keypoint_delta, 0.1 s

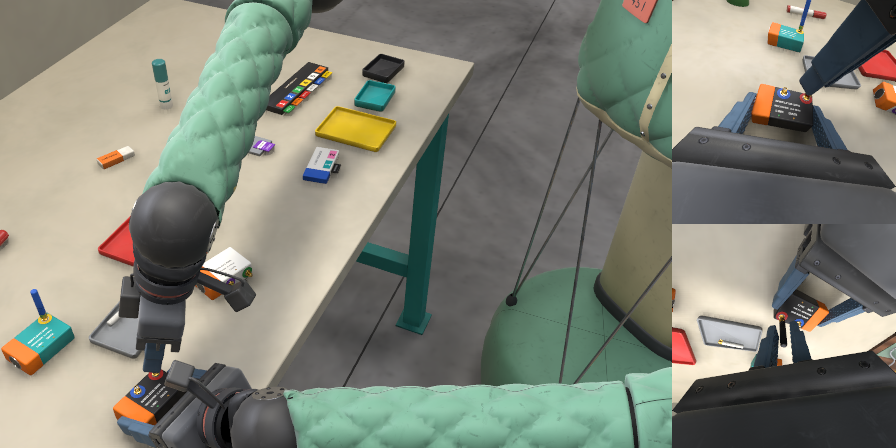R -221 694 545, -26 96 -3, 13 0 -99, 17. L -221 742 512, -75 44 49, 54 0 84, 74. Camera 761, 0 67 75, 100 0 0

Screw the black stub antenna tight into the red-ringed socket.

R470495497551508506551508506 L500500500494501491505501508
